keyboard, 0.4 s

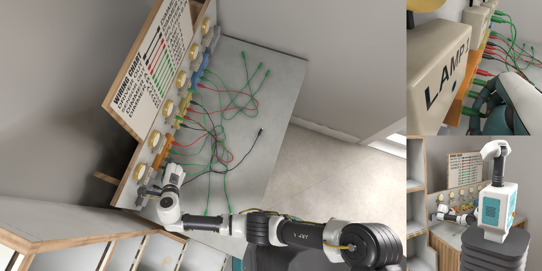R -215 1139 205, -37 87 33, 42 -16 89, 0, tips 15 36 106, 18 57 108, 7 45 62, -10 43 56, -22 42 51. Base. Camera 1985, -6 96 29, 100 6 0

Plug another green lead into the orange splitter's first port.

> d3 f1 s1 z3 thumb -5 -23 13 index -4 23 14
